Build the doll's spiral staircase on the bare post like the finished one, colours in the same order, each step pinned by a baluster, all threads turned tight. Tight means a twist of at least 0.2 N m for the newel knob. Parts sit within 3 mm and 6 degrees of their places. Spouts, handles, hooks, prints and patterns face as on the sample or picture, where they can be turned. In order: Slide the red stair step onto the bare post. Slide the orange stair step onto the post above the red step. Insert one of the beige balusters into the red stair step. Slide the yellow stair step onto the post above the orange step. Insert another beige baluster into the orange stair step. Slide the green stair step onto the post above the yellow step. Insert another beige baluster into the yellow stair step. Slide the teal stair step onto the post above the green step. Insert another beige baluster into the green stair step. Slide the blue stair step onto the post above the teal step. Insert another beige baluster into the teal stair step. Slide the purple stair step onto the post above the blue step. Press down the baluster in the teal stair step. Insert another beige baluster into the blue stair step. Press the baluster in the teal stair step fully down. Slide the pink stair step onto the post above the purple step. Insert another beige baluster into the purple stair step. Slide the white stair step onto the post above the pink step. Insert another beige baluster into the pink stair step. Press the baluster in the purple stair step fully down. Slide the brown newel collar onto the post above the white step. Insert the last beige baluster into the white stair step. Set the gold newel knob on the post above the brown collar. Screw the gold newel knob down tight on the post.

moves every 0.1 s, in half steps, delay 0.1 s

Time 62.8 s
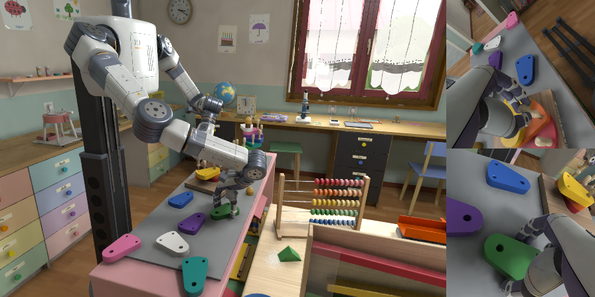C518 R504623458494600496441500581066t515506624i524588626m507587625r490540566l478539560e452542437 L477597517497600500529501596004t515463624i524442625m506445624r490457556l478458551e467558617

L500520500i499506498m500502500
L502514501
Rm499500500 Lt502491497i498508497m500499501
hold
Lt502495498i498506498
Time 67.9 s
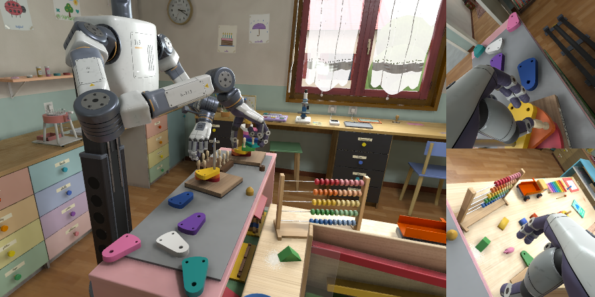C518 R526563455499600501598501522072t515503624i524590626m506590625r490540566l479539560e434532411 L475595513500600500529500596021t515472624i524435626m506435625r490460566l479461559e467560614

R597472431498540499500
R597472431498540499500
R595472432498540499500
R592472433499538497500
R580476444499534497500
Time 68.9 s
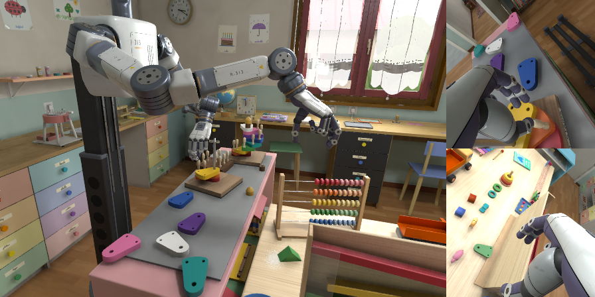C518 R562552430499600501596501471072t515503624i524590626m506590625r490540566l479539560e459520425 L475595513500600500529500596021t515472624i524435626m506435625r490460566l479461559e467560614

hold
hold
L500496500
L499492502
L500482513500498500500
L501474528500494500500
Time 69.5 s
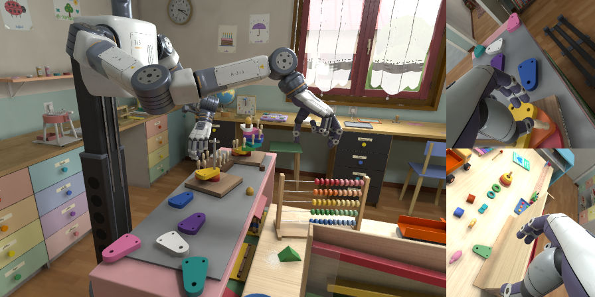C518 R563552430500600500596500471072t515503624i524590626m506590625r490540566l479539560e459520425 L475594513500600500529500596021t515472624i524435626m506435625r490460566l479461559e468559614

L502476560500482500500
R499500502 L507482587500470500500
L522492599500462500500
L542498596500460500500
L567506579500460500500
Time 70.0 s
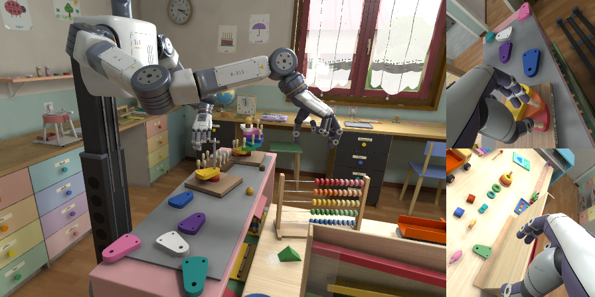C518 R562552430500600500596500471072t515503624i524590626m506590625r490540566l479539560e459520425 L478590532500600500507500600022t515472624i524435626m506435625r490460566l479461559e460550636

R501502498500502500500 L587512561500460500500
L590516541502466501500
L576518525502476501500
L547514512500488500500
L521510506
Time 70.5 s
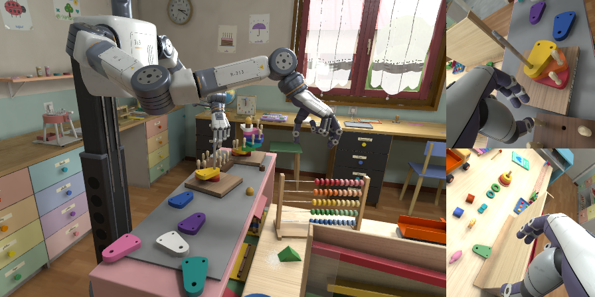C518 R562552430500600500595500470072t515503624i524590626m506590625r490540566l479539560e458520425 L497593544499600500479500598022t515472624i524435626m506435625r490460566l479461559e458545642

hold
L501502498
hold
hold
hold
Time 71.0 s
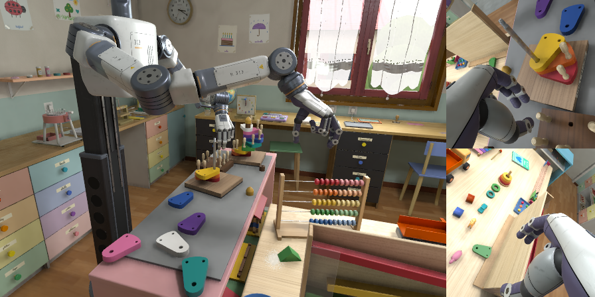C518 R562552430500600500595500470072t515503624i524590626m506590625r490540566l479539560e459520425 L499594544500600500478500598022t515472624i524435626m506435625r490460566l479461559e459545641

hold
R499498497 B500500501
R498500495 B500500502
R496500492 B500499503
R494500492500502500500 B500499504
R493500489 B500499505
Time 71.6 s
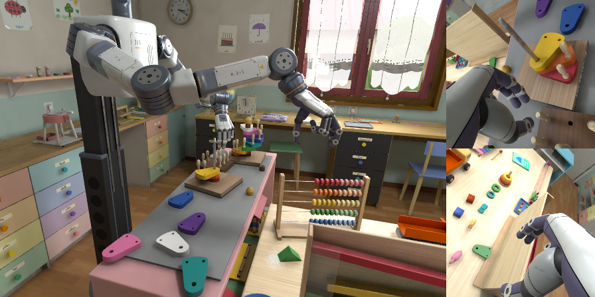C518 R563552430500600500596500470072t515503624i524590626m506590625r490540566l479539560e459520425 L498594545500600500477500597022t515472624i524435626m506435625r490460566l479461559e458545642

R491500488500502500500 B500499505
R491500488500502500500 L499500502 B500499506
R490500486500504500500 B499499508
R487500483500504500500 B499498509
R485498482500504500500 B500498509
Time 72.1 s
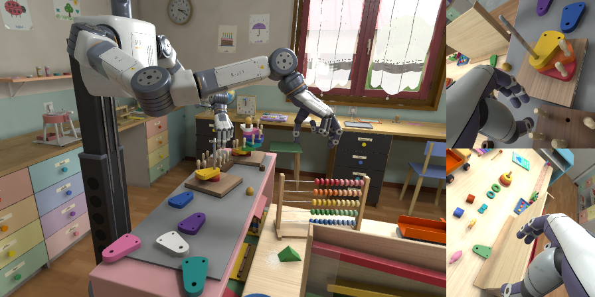C518 R562552430500600500595500470072t515503624i524590626m506590625r490540566l479539560e459521423 L497594548500600500475500597022t515472624i524435626m506435625r490460566l479461559e454545643

R485500478500504500500 B501498510
R485504476500506500500 B500498511
R485502476 B499497512
R481498476500506500500 B500497513
R478496473500506500500 B500497514
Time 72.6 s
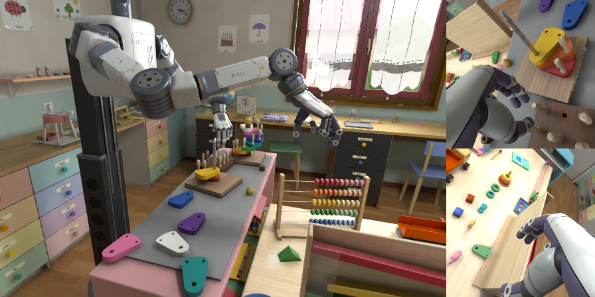C518 R562552429500600500595500470072t515503624i524590626m506590625r490540566l479539560e459522421 L497594550500600500471500596022t515472624i524435626m506435625r490460566l479461559e450545644

R479500469500506500500 B499497515
R479502469500506500500 B500497516
R477502468500506500500 B500497516
R478502467500508500500 B499497517
R477500464500508500500 B499496517
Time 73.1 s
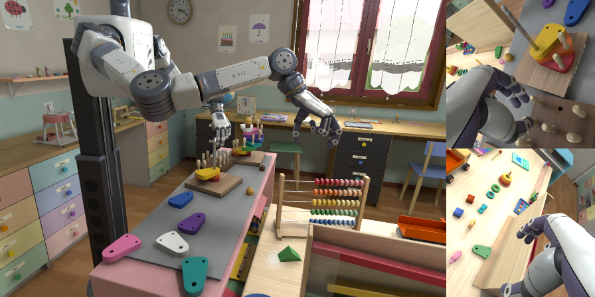C518 R562552429500600500595500470072t515503624i524590626m506590625r490540566l479539560e460523418 L495594555500600500465500594022t515472624i524435626m506435625r490460566l479461559e442545646

R475498463500508500500 B500496519
R474500461500508500500e474494472 B500496519
R474502461500508500500e472494471 B499496520
R474500461500508500500 B499496520
R470498459500508500500 B499495521
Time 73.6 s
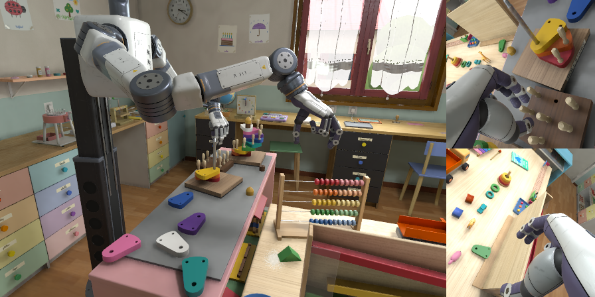C518 R563552429500600500595500470072t515503624i524590626m506590625r490540566l479539560e461522414 L492594560500600500459500591022t515472624i524435626m506435625r490460566l479461559e433545647

R471500458500508500500 B499495521
R471500456500508500500 B499495522
R470500453500510500500 B499495523
R469500455499510502500 B498495523
R469500455499510502500 B498495523
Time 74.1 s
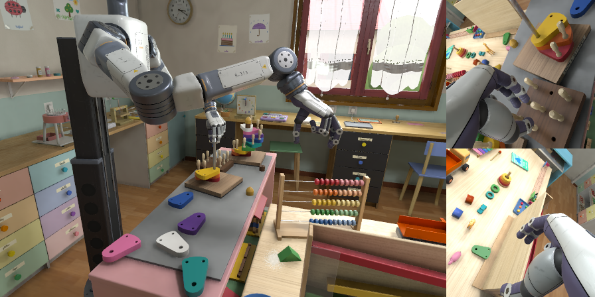C518 R562552429500600500595500470072t515503624i524590626m506590625r490540566l479539560e462522410 L489594565500600500451500587022t515472624i524435626m506435625r490460566l479461559e423545647

R467500454500510500500 B499495524
R469500451500510500500 B499495525
R469502451500510500500 B498495525
R469500451500510500500 B498495525
R467500450500510500500 B498495525
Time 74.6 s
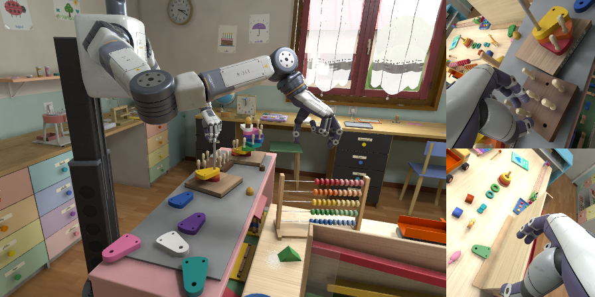C518 R562552429500600500595500470072t515503624i524590626m506590625r490540566l479539560e463521406 L484594571500600500444500583022t515472624i524435626m506435625r490460566l479461559e411545646

R468500448500510500500 B498495525
R468500448502510501500 B497495525
R468500448502512501500 B497494526
R467500450500512500500 B498494526
R468500448500510500500 B497495527
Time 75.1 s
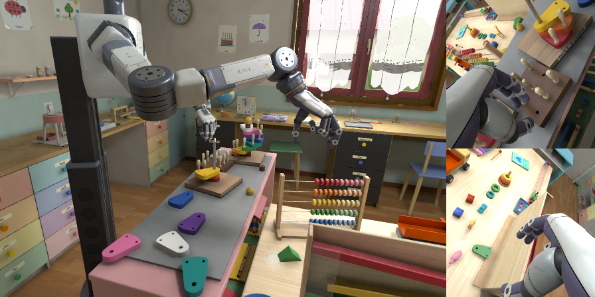C518 R562552429500600500595500470072t515503624i524590626m506590625r490540566l479539560e464518401 L478594577500600500436500577022t515472624i524435626m506435625r490460566l479461559e398545645

R468502446499510502500 B497495526
R468498448500510500500 B497495526
R470498449500512500500 B497495526
R468500448500512500500 B497495526
R470502447500510500500 B497495526
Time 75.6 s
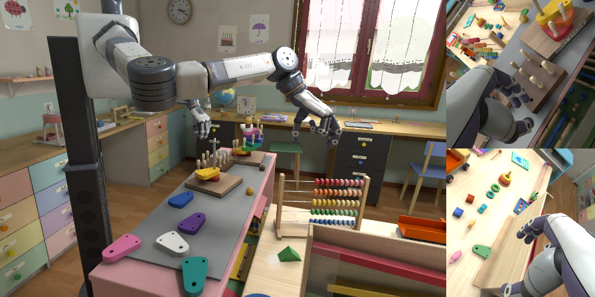C518 R562552429500600500595500470072t515503624i524590626m506590625r490540566l479539560e465512398 L471594582500600500429500570022t515472624i524435626m506435625r490460566l479461559e385545642

R470500447500510500500 B497495526
R470500449500510500500 B497495526
R470500449500510500500 B496495525
R471500451500510500500 B496496525
R471498449500510500500 B497496525
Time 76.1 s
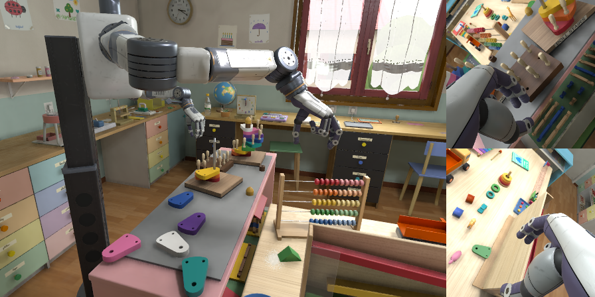C518 R562552429500600500595500470072t515503624i524590626m506590625r490540566l479539560e466500394 L463594586500600500423500563022t515472624i524435626m506435625r490460566l479461559e372545638

R473498450500510500500 B497496525
R474500453500510500500 B496496524
R473502452499510502500 B496496524
R473500450500510500500 B497496524
R474500453500510500500 B497496523
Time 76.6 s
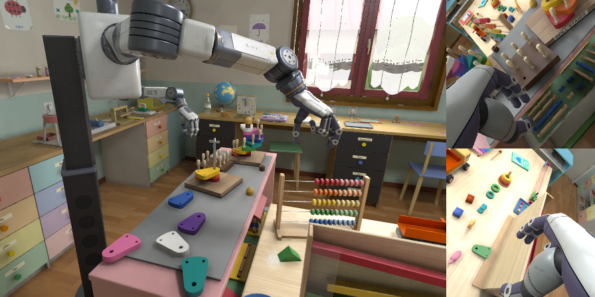C518 R562552429500600500596500470072t515503624i524590626m506590625r490540566l479539560e469485395 L456594590500600500417500556022t515472624i524435626m506435625r490460566l479461559e361545634

R476500455500510500500 B496496522
R476500455500510500500 B496496522
R476498455500508500500 B497497522
R478500456500508500500 B497497521
R479500458500508500500 B497497520
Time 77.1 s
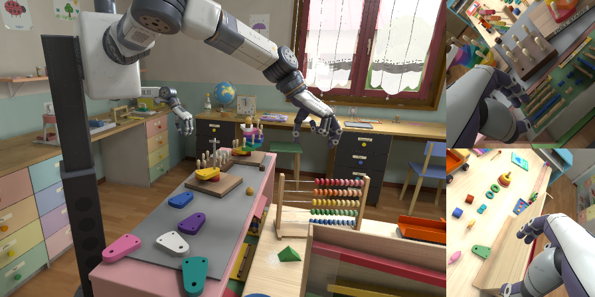C518 R562552429500600500596500470072t515503624i524590626m506590625r490540566l479539560e472473398 L449594593500600500413500549022t515472624i524435626m506435625r490460566l479461559e350545629

R479500458500508500500 B497497520
R481500459500508500500 B497498519
R480500461500508500500 B497498518
R481498464500508500500 B497497517
R482498466499508502500 B497497517
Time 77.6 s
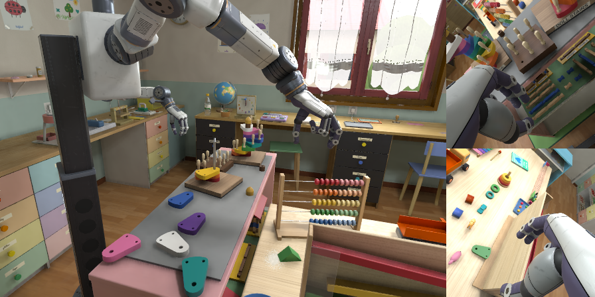C518 R562552429500600500595500470072t515503624i524590626m506590625r490540566l479539560e474465401 L442594595500600500410500543022t515472624i524435626m506435625r490460566l479461559e341545624

R484500467499506502500 B497498516
R484502467500506500500 B497499516
R484500469500506500500 B498499515
R484498473500506500500 B498498514
R489500473500506500500 B498498513
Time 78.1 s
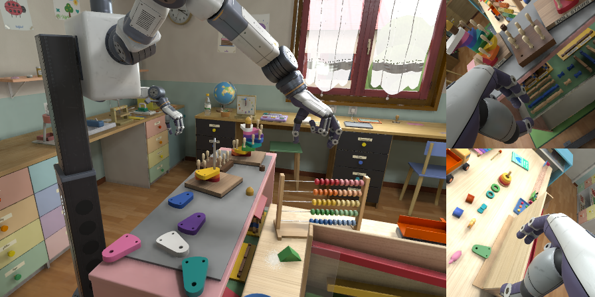C518 R562552429500600500595500470072t515503624i524590626m506590625r490540566l479539560e475460405 L436594597500600500408500538022t515472624i524435626m506435625r490460566l479461559e334545620

R490502473500504500500 B498498512
R490500475500504500500 B498499511
R489500477500504500500 B498499510
R488498481500504500500 B498499509
R492498482500504500500 B498499509
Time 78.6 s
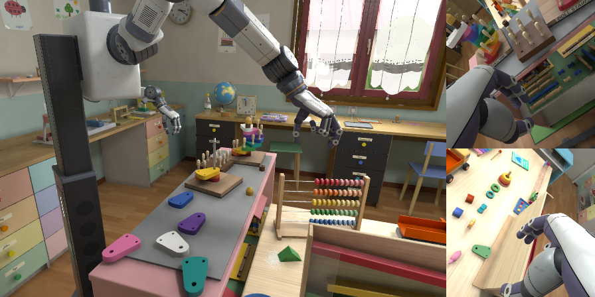C518 R562552429500600500595500470072t515503624i524590626m506590625r490540566l479539560e476457407 L432594597500600500406500534022t515472624i524435626m506435625r490460566l479461559e329545616

R493500485 B499499508
R495502485500502500500 B499499507
R496502488500502500500 B499500505
R494500492500502500500 B499500504
R494498494500502500500 B500500504
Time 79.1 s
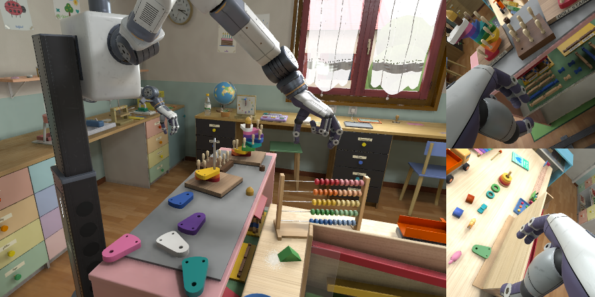C518 R562552429500600500595500470072t515503624i524590626m506590625r490540566l479539560e477456408 L430594598500600500405500532022t515472624i524435626m506435625r490460566l479461559e327545614

R498500495
R501502496 B500500502
R501502496
hold
hold
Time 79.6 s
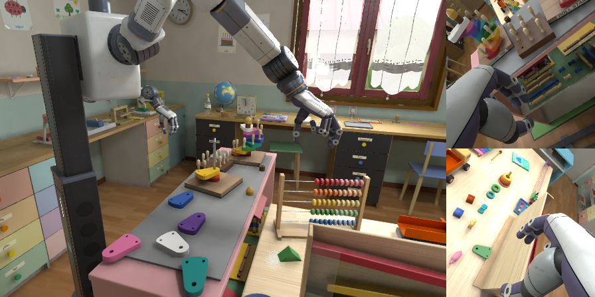C518 R562552429500600500596500470072t515503624i524590626m506590625r490540566l479539560e477456409 L429594598500600500405500532022t515472624i524435626m506435625r490460566l479461559e326545614

hold
hold
hold
R504504499t500503500m500499500
R508508494t500510500i499496500m500496500r500500498l500501498
R523520489497498501500t500505500i500499500m500498500r500500499l500500499
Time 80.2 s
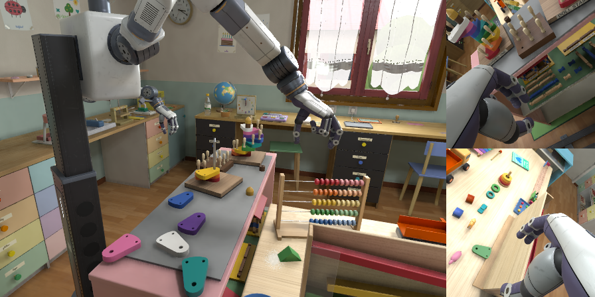C518 R563553429500600500596500470068t515506624i524590626m506589625r490541566l479539560e478456409 L429594598500600500405500532022t515472624i524435626m506435625r490460566l479461559e326545614

R538534482496496501500t500499500i500498500r500499500
R556552475494494500500r500500501l500500501
R566560469492492499500
R570564466492492499500
R570564466492494499500
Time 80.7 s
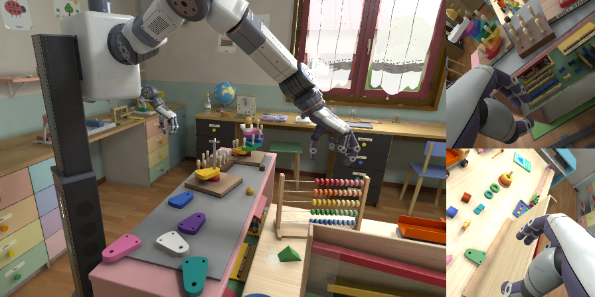C518 R577565422500600495597499476067t515505624i524588626m506588625r490540566l478539560e488470410 L429594598500600500405500532022t515472624i524435626m506435625r490460566l479461559e326545614

R572564464492494499500
R572562464492492499500
R572562466492492499500
R571562468491494501500
R561554471492494499500
